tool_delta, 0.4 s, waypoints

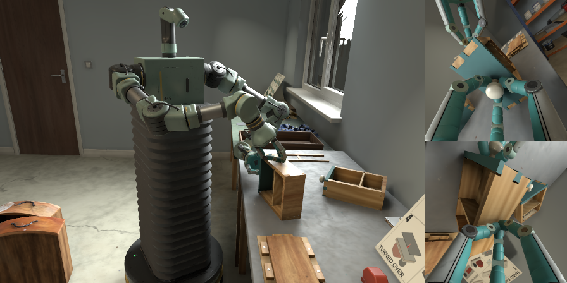R 236 375 950, 57 82 5, 82 -57 7, 0, tips 0 1 142, 6 8 147, -4 8 147. L 210 465 1050, 26 0 -97, -94 24 -25, 16, tips 0 14 144, 13 -10 145, -17 -5 144. Base. Camera 1365, 0 31 95, 100 -1 0

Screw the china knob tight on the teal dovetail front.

R499495506501500500500t500495502i497494498m503494498 L500500499500500536485t500499500i497506498m509495498 B500500500
